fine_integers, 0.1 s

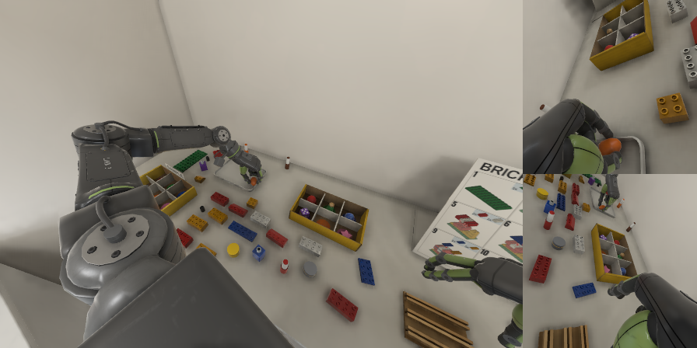R 383 -164 150, 0 1 -100, 35 94 1, 96, tips 15 -12 123, 23 101 126, 6 106 125, -10 41 66, -21 39 60. L 419 422 26, 0 0 -100, -65 76 0, 5, tips 15 -38 124, 15 -73 125, 7 -43 68, -10 -40 61, -21 -39 55. Base. Head 43 43. Camera 82 57 534, 54 49 -69, 68 -74 0
38298,-16401,14995,5619,30885,189,9600,1484,-1222,12298,2346,10113,12576,643,10596,12549,-980,4055,6579,-2107,3876,5970,41905,42215,2604,10871,-29457,70,493,1521,-3799,12397,1488,-7259,12508,657,-4325,6839,-974,-3994,6068,-2097,-3936,5468,0,0,0,7442,7548

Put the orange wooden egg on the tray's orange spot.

38282,-16378,15007,5618,30884,194,9600,1486,-1237,12318,2377,10559,12395,637,10614,12547,-985,4067,6494,-2081,3869,5972,41897,42213,2978,10875,-29453,60,0,1595,-4325,12233,1534,-6687,12427,657,-4326,6537,-977,-4056,5844,-2078,-4033,5340,-2,-1,-1,7425,7550
